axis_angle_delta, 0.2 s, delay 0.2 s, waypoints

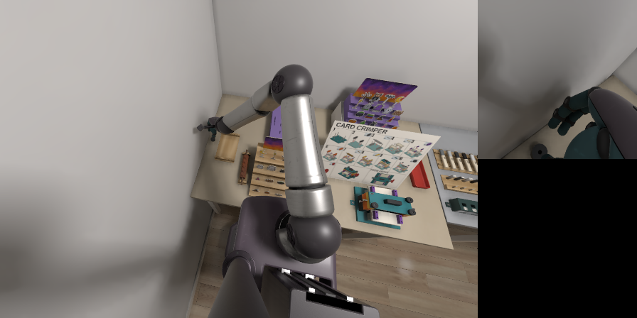R 499 412 75, -11 21 -97, 88 47 1, 31, tips 15 24 125, 24 70 125, 6 70 125, -10 41 65, -21 39 60. Base. Camera 3 168 881, 42 8 -90, 19 -98 0

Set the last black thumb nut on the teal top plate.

position: 0.0 0.0 -2.6; rotation: 0.16 0.64 -0.75 0.3; gripper: 3.5; thumb: 0.0 -0.2 0.0; index: 0.0 0.2 0.0; middle: 0.0 0.2 0.0; ring: 0.0 0.0 -0.1; little: 0.0 0.0 0.0
base: 0.0 -0.1 0.0
